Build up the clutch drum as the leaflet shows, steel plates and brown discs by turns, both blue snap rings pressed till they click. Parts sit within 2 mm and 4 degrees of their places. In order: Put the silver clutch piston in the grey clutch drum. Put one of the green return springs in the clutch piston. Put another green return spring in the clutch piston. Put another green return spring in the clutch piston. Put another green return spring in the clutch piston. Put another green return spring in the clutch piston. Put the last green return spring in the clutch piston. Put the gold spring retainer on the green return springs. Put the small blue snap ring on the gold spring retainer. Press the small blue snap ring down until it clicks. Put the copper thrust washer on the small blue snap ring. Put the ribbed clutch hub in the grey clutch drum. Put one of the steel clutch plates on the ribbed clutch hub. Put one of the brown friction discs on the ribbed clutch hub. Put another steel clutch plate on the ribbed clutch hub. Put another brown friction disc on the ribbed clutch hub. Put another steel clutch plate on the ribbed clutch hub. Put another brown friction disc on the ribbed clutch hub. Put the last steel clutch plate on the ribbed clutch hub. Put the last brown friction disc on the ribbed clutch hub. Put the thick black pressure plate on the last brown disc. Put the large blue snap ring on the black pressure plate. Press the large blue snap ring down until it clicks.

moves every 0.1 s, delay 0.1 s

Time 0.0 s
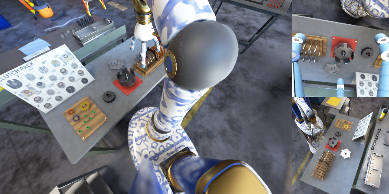C562 R498586359500600500411500454142t500418647i571541647m429541647e519527280

hold
B503500506
B511500520
B520501539
B528502553
B531503559
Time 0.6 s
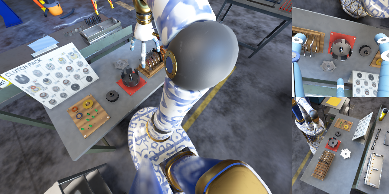C563 R498586359500600500411500454142t500418647i571541647m429541647e519527280

B530503557
B524502546
B515501529
hold
hold
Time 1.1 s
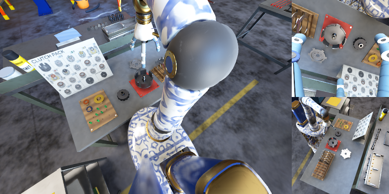C563 R498586359501600500411501454142t500418647i571541647m429541647e520527280

hold
hold
hold
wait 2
Rt500497498i503502498m497502498
Rt500488493i511506494m489506494
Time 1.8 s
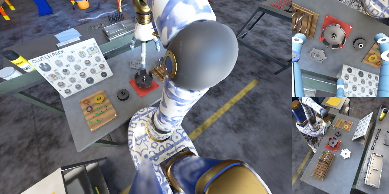C562 R498586359500600500411500454142t500418647i571541647m429541647e519527280

Rt500479486i519511487m481511487
Rt500478483i521512484m479512484
Rt500484487i515509487m485509487
hold
hold
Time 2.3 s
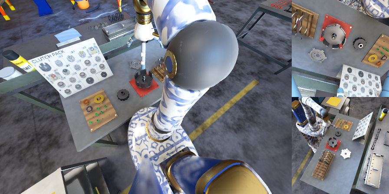C562 R498586359500600500411500454142t500393629i592553632m408553632e519527280

hold
R497510510t500502501i498499501m502499501
R493521522500501500500t500508506i493496505m507496505
R490531533500502500500t500512510i489493509m511493509
R489536537500502500500t500512510i489494508m511493508
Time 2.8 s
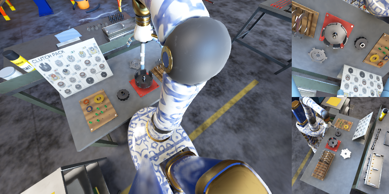C562 R497591364501600500411500455142t500393629i591553632m409553632e518527285

R489539539500502501500t500504504i497498502m503498502
R488540541501502501500t500511505i486492507m514492507
R488540542501502500500t500502501i497498502m502499502
R487540542501502500500t500505503i494496504m506497504
R487541542501502501500t500518507i474485508m526485508
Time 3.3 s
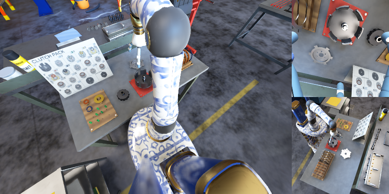C562 R491611384501600499409500458142t500409640i577544641m423544641e510532307

R488540541502502501500t500500501i502501499m499501499
R488540542502502501500t500509504i489494505m511494505
R488541542501502501500t500493498i513507496m488507496
R488541542501503500500t500493497i510506495m490506495
R488540542t500491496
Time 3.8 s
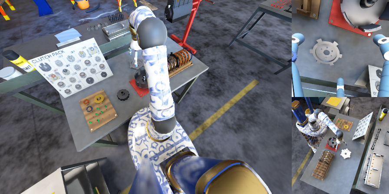C562 R484633406500600499408500461142t500417645i569539646m431540646e504547330

R488539540501502501500
R489537537501502501500i502501499m498501499
R492533528
R495528516502501501500
R498516507
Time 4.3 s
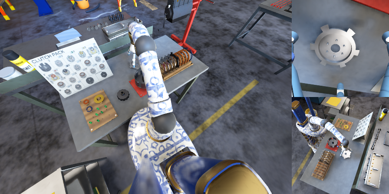C563 R478653425501600499407500464142t500407641i580546641m420546641e499571349

hold
hold
R500499500500500500500
hold
R500500500
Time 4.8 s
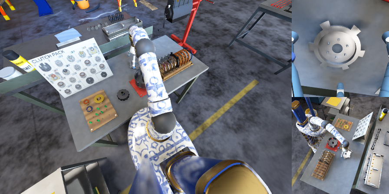C562 R478657427500600500406500465142t500408641i580546641m420546641e499574350

R500500500500501500500
R500500501500507500500
R499500502500515500500
R499501504500522500500
R500501505500527500500
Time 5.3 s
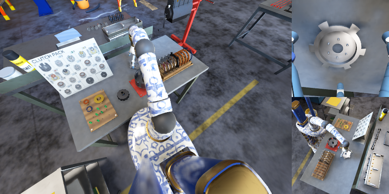C562 R477657427500600500403500475142t500408641i580546641m420546641e498575350

R500501505499528500500
R500500504499527499500
R499501503500523500500
R500501503500517500500
R500500502500509500500
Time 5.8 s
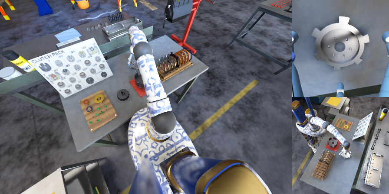C563 R477658429500600500403500523142t500408641i580546641m420546641e496579352

R500500501500503500500
hold
hold
R501513500
R502526500
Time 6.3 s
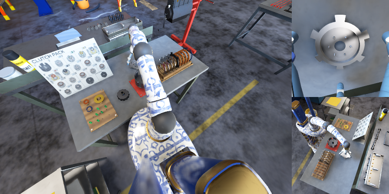C562 R477658430500600500405500531142t500408641i580546641m420546641e496580352

R501529500
R500523500
R500514500
hold
hold
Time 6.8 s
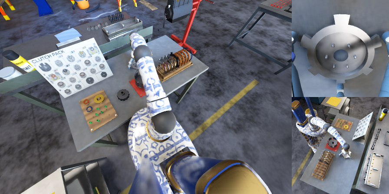C563 R478670430500600500405500530142t500408641i580546641m420546641e496584354

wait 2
Rt500505503i497499502m502499502
Rt500510506i492496505m507496505
Rt500513506i489494506m511494506
Rt500510503i490494504m512493504
Rt500500499i501500499m510494502
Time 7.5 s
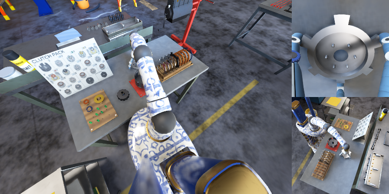C562 R478670430500600500405500530142t500416646i574544644m427542645e496584354

Rt500500499i495496503m504497502
Rt500510503i481489507m515491506
Rt500522506i468482509m526485507
Rt500523506i467481508m530484507
hold
R500498499
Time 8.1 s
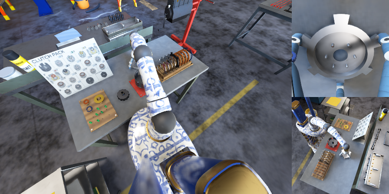C562 R478670430500600500405500530142t500417645i573542645m430540646e496584354

R500488499m529484506
R500476500
R500468500
R501466499
R501464497
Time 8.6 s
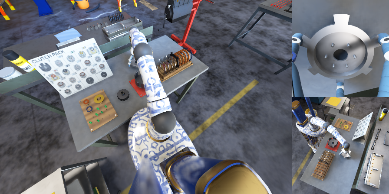C563 R478660430500600500405500530142t500417645i573542645m430540646e496580352

R502463493500499500500
R505465483500496500500
R508467473500494500500t501523506i469481507e501457475
R512474461500492500500
R515483452500491499500
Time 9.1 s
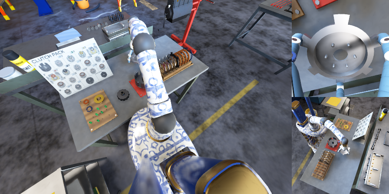C563 R481643421500600501403499525142t500417645i573542645m430540646e498565345

R518489446499490499500
R518490444499489499500
R518491444499489500500
R518492445499489500500
R519492446499489499500t501523505i470480507m528484506
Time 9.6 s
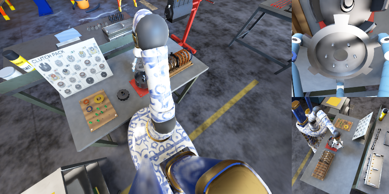C562 R490637393499600501400499506142t500417645i573542645m430540646e504541322

R517493449499490499500
R513501462499492499500
R508508476499495499500
R504508489
R501502496499499500500t501523506m527484506
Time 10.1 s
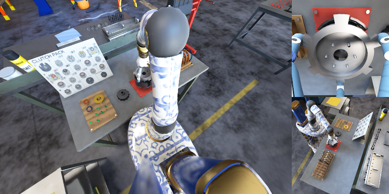C563 R497638373500600501400500492142t500417645i573542645m430540646e511532305

hold
R500499501t501524506
hold
Rt501524506
R499500501t501524506
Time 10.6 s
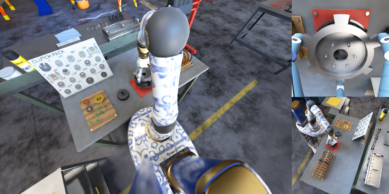C563 R497638373500600500400500491142t500417645i573542645m430540646e511532305

R496503503499499501500t501524506
R495507503498498502500t501524506i470480507m526484506
R497512502t501524506
R500515501t502524506
R500516500t502525506
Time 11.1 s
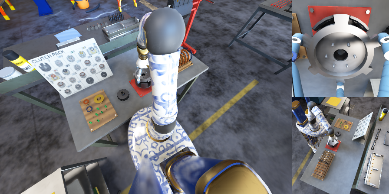C563 R495643374498600498401498490142t500417645i573542645m430540646e510533308

R500517499t502525505
R500519500t502524505
R500523500t500521506i467482508m531483507
R499527500
R499528499
